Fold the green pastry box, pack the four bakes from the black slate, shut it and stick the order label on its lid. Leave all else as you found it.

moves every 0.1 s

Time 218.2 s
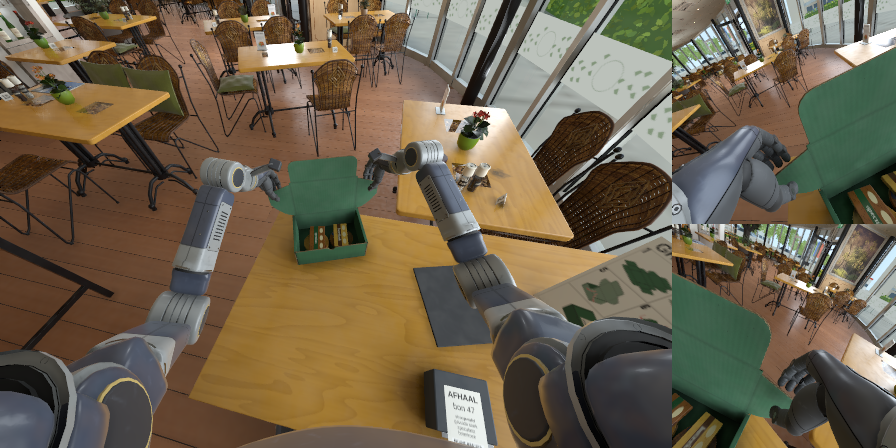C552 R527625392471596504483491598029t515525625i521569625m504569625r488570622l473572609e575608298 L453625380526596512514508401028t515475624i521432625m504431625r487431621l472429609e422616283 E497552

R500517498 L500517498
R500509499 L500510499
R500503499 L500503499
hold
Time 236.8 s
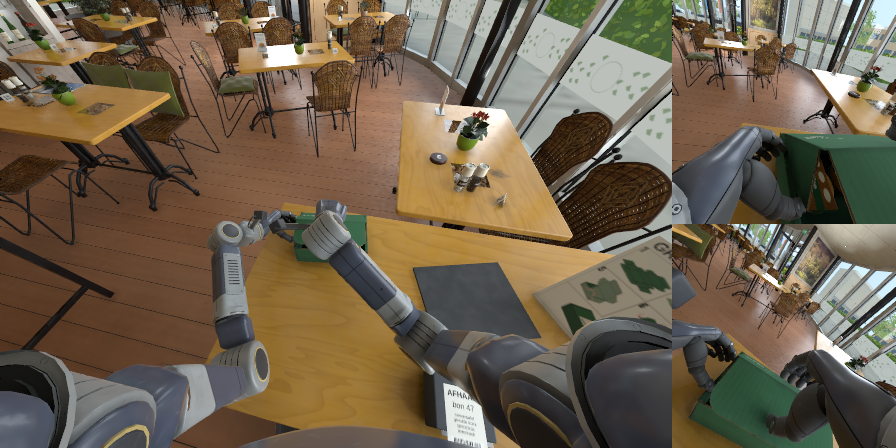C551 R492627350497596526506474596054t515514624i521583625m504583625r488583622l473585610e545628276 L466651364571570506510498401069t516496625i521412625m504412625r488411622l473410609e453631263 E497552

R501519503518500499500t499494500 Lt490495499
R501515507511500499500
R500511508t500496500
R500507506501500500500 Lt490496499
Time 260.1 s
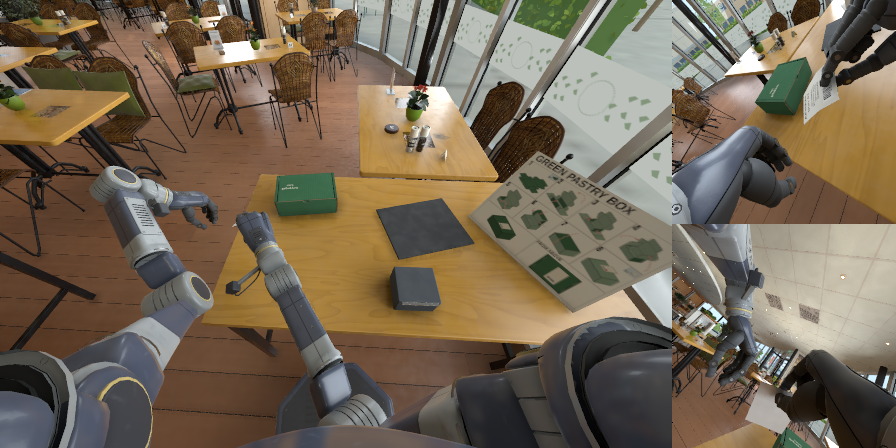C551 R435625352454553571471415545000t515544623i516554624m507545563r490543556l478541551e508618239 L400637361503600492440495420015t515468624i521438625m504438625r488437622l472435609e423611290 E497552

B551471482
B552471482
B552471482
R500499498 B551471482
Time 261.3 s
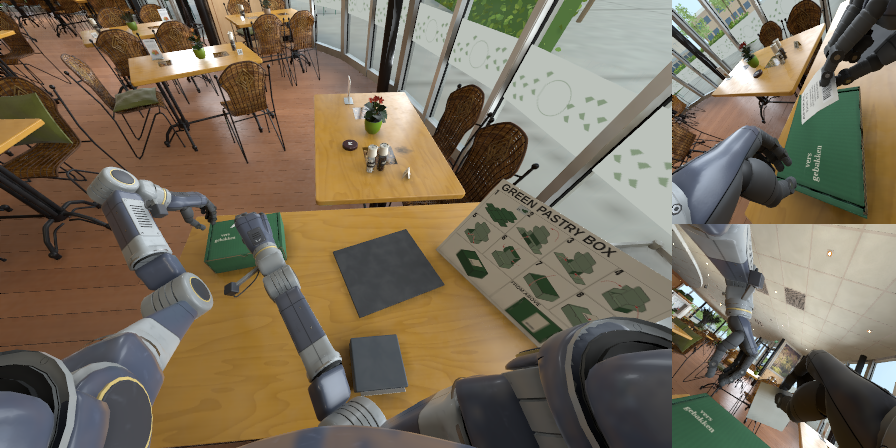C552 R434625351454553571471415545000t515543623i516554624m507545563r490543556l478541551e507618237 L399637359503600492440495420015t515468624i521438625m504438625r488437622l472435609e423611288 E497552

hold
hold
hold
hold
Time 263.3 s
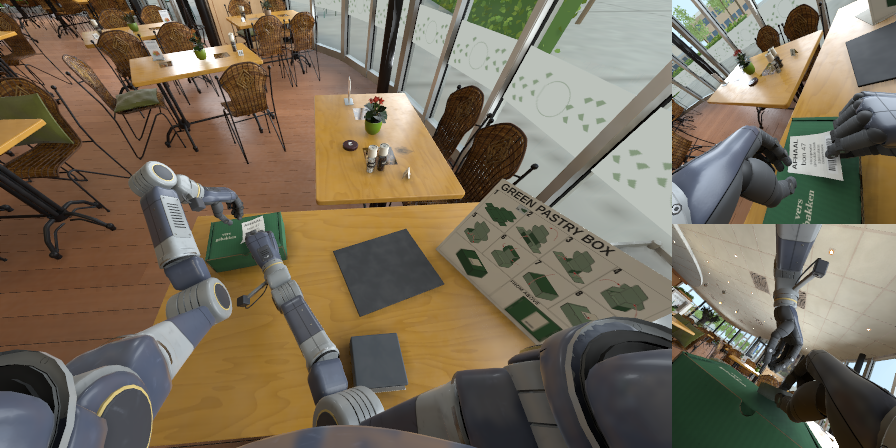C552 R434646352455553572472415544000t515543623i516554624m507545563r490543556l478541551e506618243 L419637364503600492439495421015t515468624i521438625m504438625r488437622l472435609e432615288 E497552

L510507499500501501500
L520514500
L523518500
L522519499
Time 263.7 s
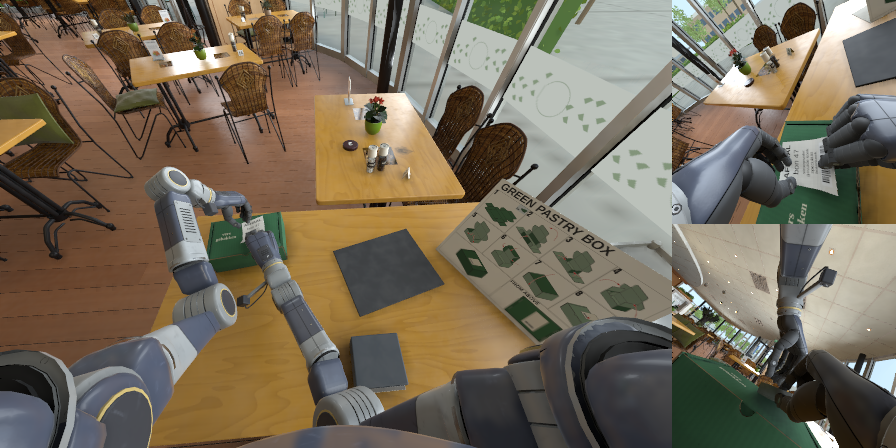C552 R434646352455553572472415545000t515543623i516554624m507545563r490543556l478541551e506618243 L426642364502600492438495421015t515468624i521438625m504438625r488437622l472435609e435618286 E497552

L514518499
L506517499500500500500
L502517499
L501515499i500499500
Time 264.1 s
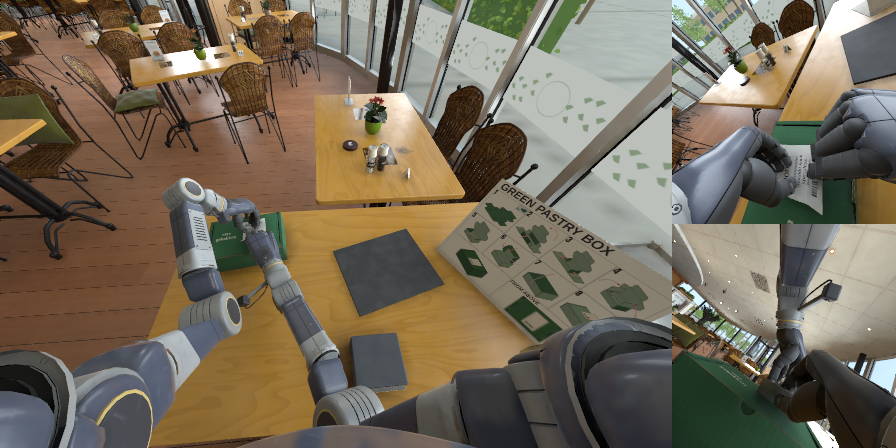C552 R434646352455553572471415545000t516541624i516554624m507545563r490543556l478541551e506618243 L429649365502600492438495421014t516468624i521440625m504439625r488437622l472435609e437620283 E497552

Rt501510497 L501513498m500498500
Rt501512496 L500512497m500497501
Rt501514496 L500512497t499499500i501497501m500496502
Li501496501
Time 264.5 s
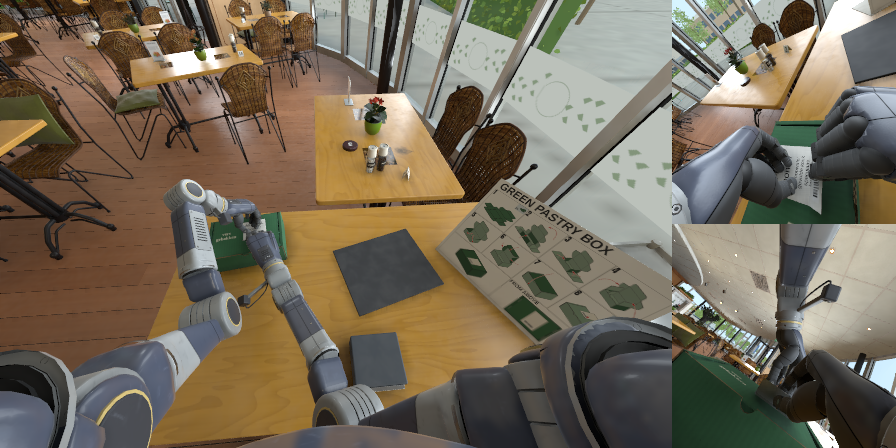C551 R434646352455553572472415545000t516540625i517553624m507545563r490543556l478541551e505618244 L429650365502600493438495421014t516469624i521440624m504440624r488437622l472435609e437620284 E497552

R500500500500500500500t501513495 Lt498499500i501496502m499495503
Li500495502
Ri502492497 Lt498498500m499494503r499500500
Li500494502
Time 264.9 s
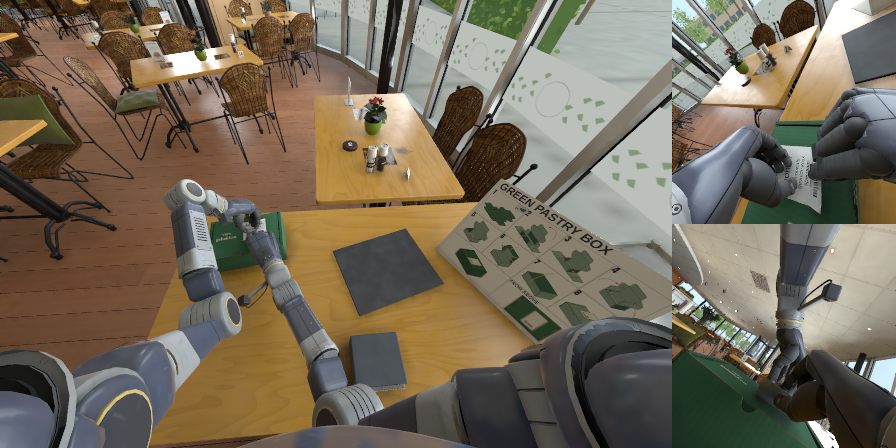C551 R434647353455553572471415545000t516541624i517554624m507545563r490543556l478541551e505618244 L429650366502600493439496421014t516469625i521440625m504440624r488437622l472435609e437620284 E497552

R500500500 Lt498498500m500493504
Li501493502
Lt497498500m500493504r501500500
Lm500492504
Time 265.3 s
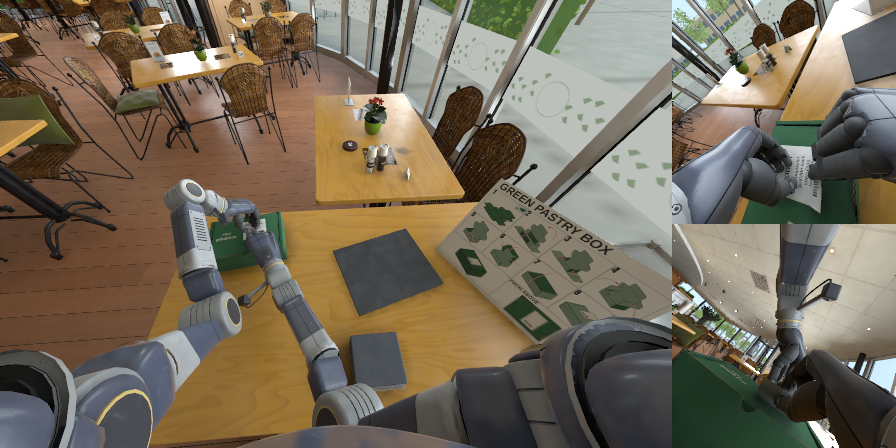C551 R434647353455553572472415545000t516542624i517554624m507545563r490543556l478541551e505618245 L429649366502600493439496421014t516469625i521440625m504440624r487437622l472435609e437620284 E497552

Rt500510497 Lt497499499i501492502
R500498500498500499500t500505499i500496499 Lm499492504
R499495499496500498500t500499500i500501500 Lm499491504
R499494499493500496500t500499500i500502500 Li500491502
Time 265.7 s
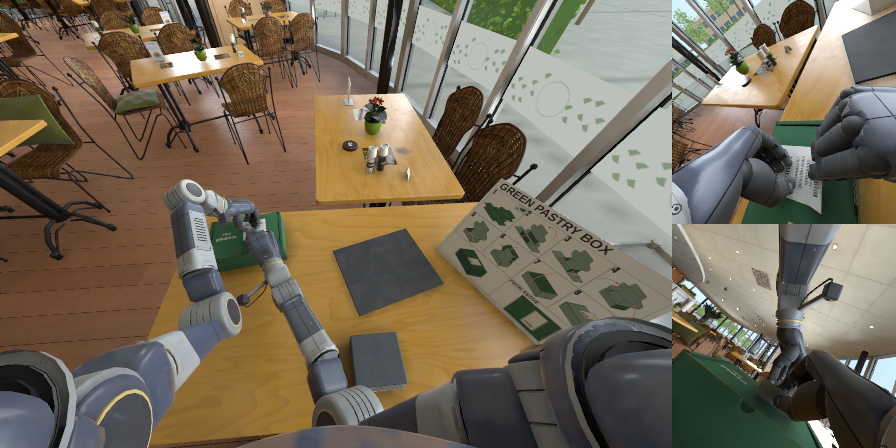C551 R434646353456556570470417548000t515540625i517554625m507545563r490543556l478541551e505617243 L429649366502600494439496421012t513468624i521440625m504440624r488437622l472435609e437620284 E497552

R500495500490500494500t501498499i500504500 Li500490502m499490505
R500496500489500493500t501499499i500505500 Lm499489505
R501496499489500493500t501493499i499508501m500499503r500499502l500499501 Li501489502
R501497499490500494500t500493499m500500504r500499504l500499503 Lt501501500m499488505
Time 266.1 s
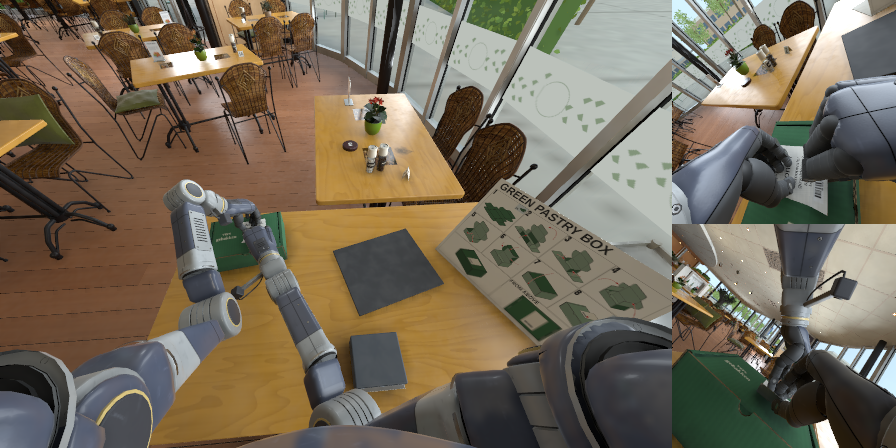C551 R434646352462571560462429560005t516533625i517559625m507545563r490543556l478541551e504617242 L429649365502600494438496421013t513467624i521440625m504440624r488437622l472435609e437620284 E497552

R501497499493500495500t499494499i498505501m500499508r500497505l501497504
R503497496496500497500t499496498r500499506l501499505 Lt501501501i500489503m499487506
R506497493498500499500m500501504r500500504 Lt501501501m499486506
R508497490t498497499m500500502r500501503l500500503
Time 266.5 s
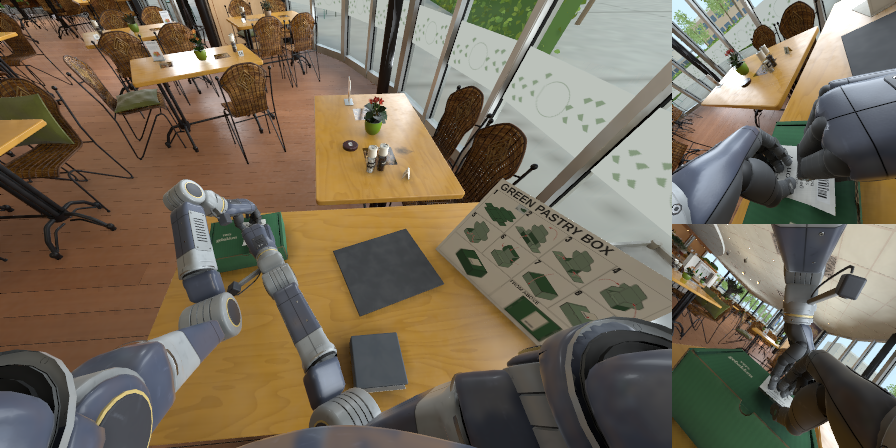C551 R435646351466576555459435564011t516528624i515564626m507544571r490541563l479539557e505617242 L429649365502600494438496421014t514468624i521438625m504440624r488437622l472435609e437620283 E497552

R507497489m500500502r500500502 Lt501500500m499486505
R507497488t499498500m500499503l500500502 Lm499485506
R507499490t500501501r500499501
R504502496t501502501r500499501 Lm500486505
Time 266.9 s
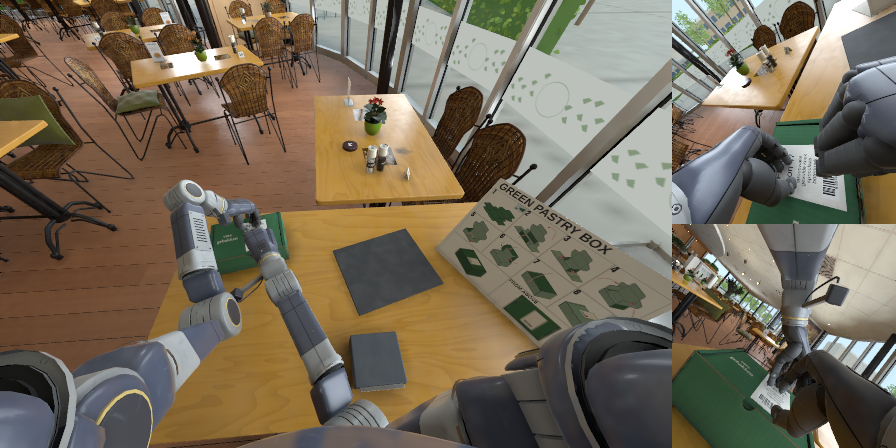C551 R437645347465576555459435564013t514526624i515564626m507543574r490541565l478539559e508619238 L429649366502600494438497421016t515468625i521436626m504438625r488437622l472435609e437621284 E497552

Rt501503501 Li501492501
Li501493501
Rt500501500
Li500493501
hold
Li500494501
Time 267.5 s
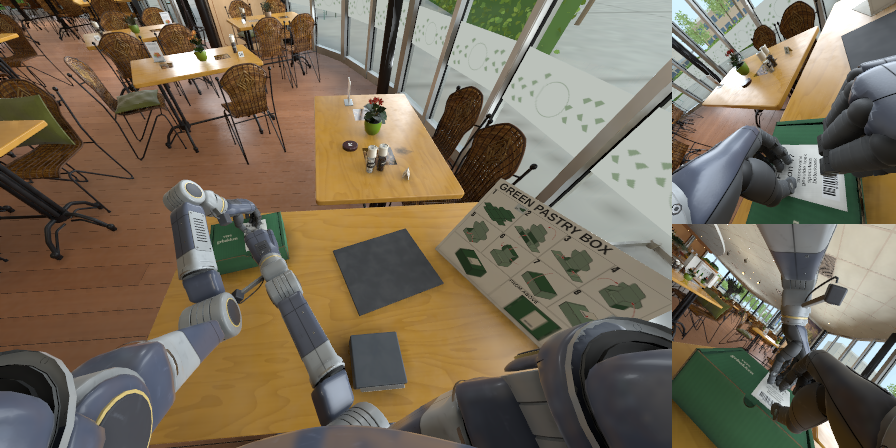C551 R438645347466576555459435565010t515529624i515564626m507543574r490540566l478539559e508619238 L429649366502600494438497421016t515468624i521436625m504438625r488437622l472435609e437621284 E497552

R500502502
R499502502
Li500495502m499485506
hold
Li500496502
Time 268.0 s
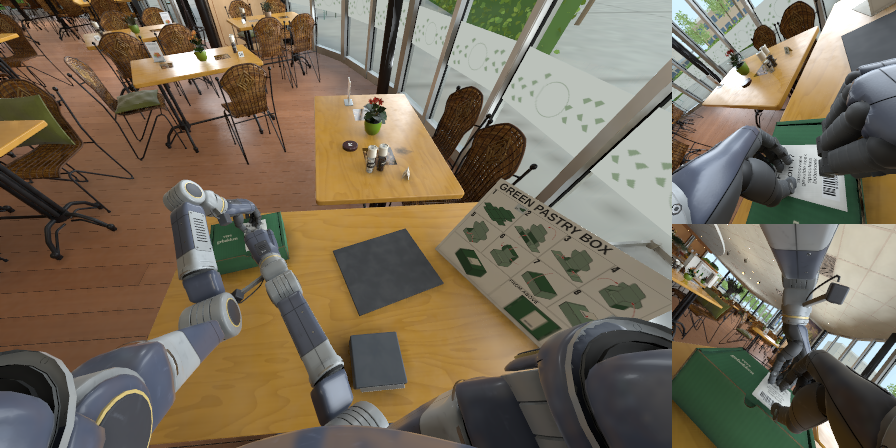C551 R437645347466576555459435565010t515529624i515564626m507543574r490540566l478539559e508619238 L429649366502600494439497421016t515468624i521436626m504438625r488437622l472435609e437621284 E497552

Li500496501
R504494496 L501511499m499485505
R509486490t500499500i500502500 L503508500i500497500
R521477491499500500500t500490500i500510500 L508506504497498500500
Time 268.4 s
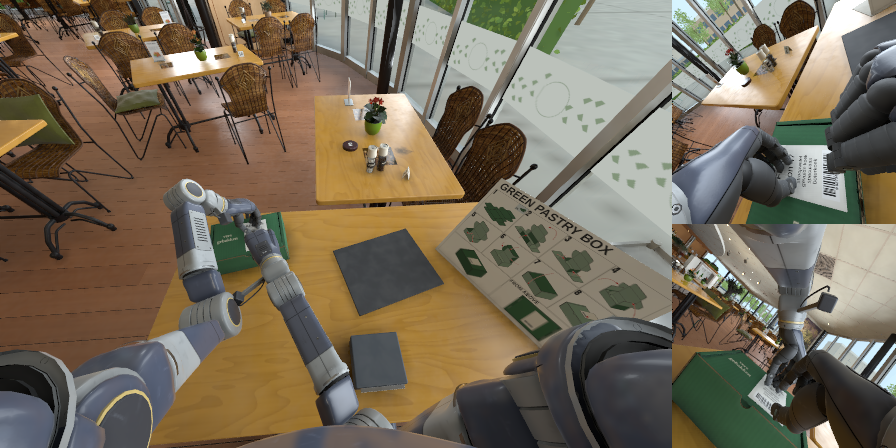C551 R441641344466577554459436565011t515528624i515566626m507543574r490540566l478539559e510620235 L430649366502600493439496421016t515468624i521436626m504439625r488437622l472435609e437620284 E497552

R534469496498500499500t500485500i500515500 L514506507498497500500
R542466502498499499500t500487500 L515506501498497500500i500498500m499484505
R546468508498498499500 L513506489i500499500
R546470511497498498500 L510507481i500501500
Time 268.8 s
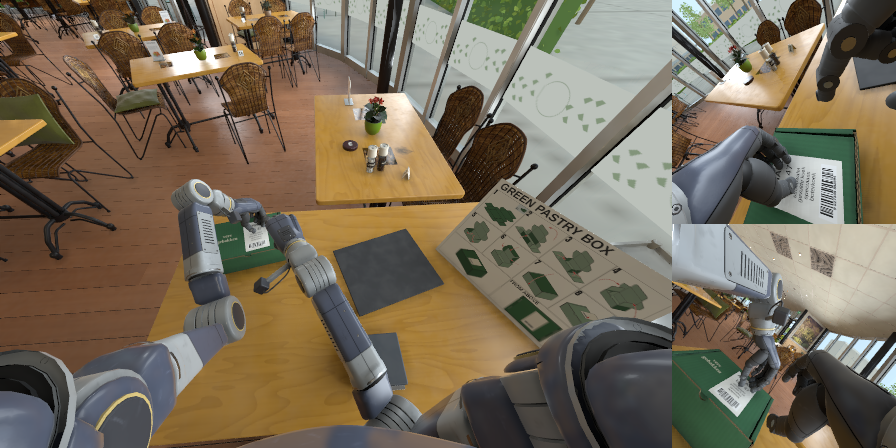C551 R459627345466579552457438566033t515514624i515580626m507543574r490540566l478539559e525628238 L434649365502600493442496418020t515468624i521434626m503433626r488437622l472435609e439622282 E497552

R545470511497498498500e499500510 L508507477i500503500
R544470511498499499500e485495507 L507508476i500503500m501492504
R542471510498499499500e476491509 L507509476m501497503
R535477509498499499500e473488510 L506509476i500501499m502500502
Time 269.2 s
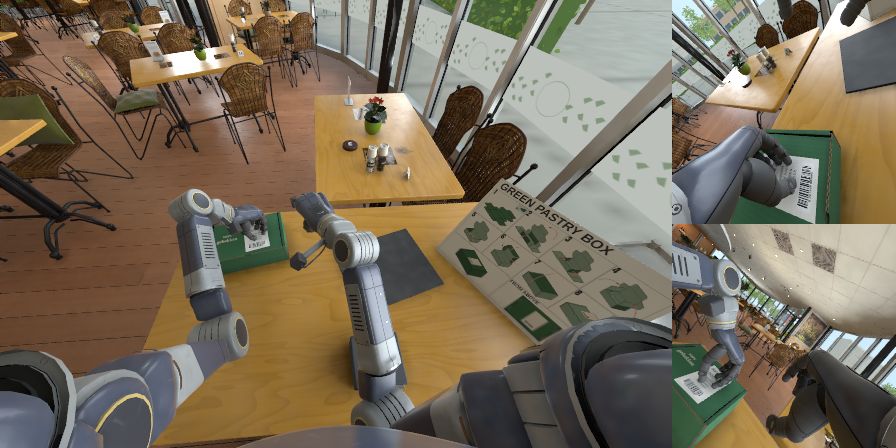C551 R478614350467581548454442567033t515513624i515580626m507543574r490540566l478539559e521627243 L437648357502600495442497418022t515468624i521437626m502425629r488437622l472435609e441626275 E497552

R525484507499499499500e475487510 L506509476m502502501
R514491504e484491507 L502509478m502504501
Re494496503 L495509481m502506500
L488509485m501509499
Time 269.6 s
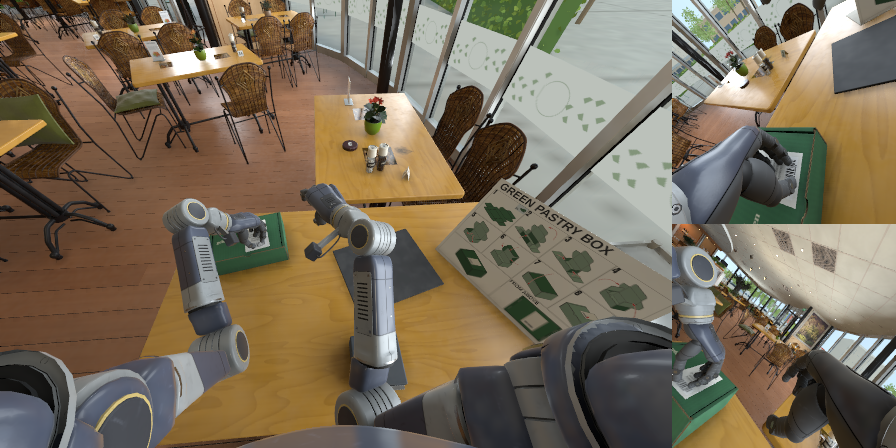C551 R483610351467582547453442567033t515513624i515580626m507543574r490540566l478539559e514624245 L436649350503600495442497419021t515468624i521438625m505427629r488437622l472435609e442628269 E497552

L483509490m501511499
L485508500m500510498
L489507510m500508498
L491505516
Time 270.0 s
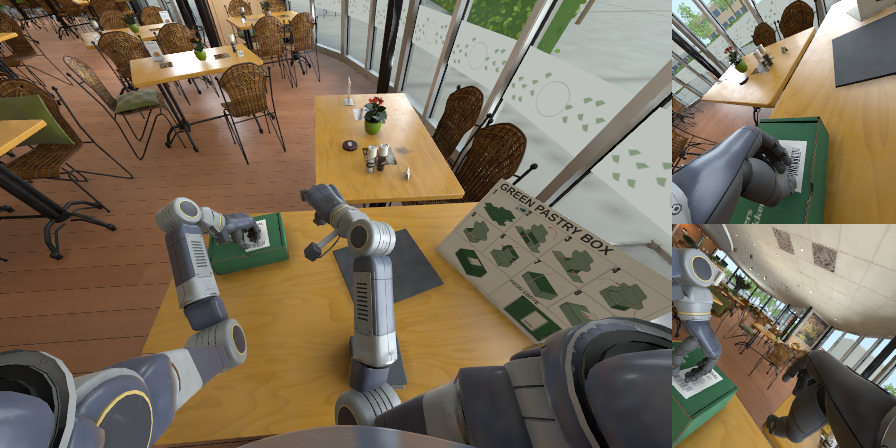C551 R483611351467582547453442567033t515513624i515580626m507543574r490540566l478539559e514624245 L431650352503600492442495419012t515468624i521439625m505444624r488437622l472435609e440627272 E497552

L493503518
L494503518i500499501m499496501
L495503518i500498501m499494502r499499500
L494503519i500497502m499493502
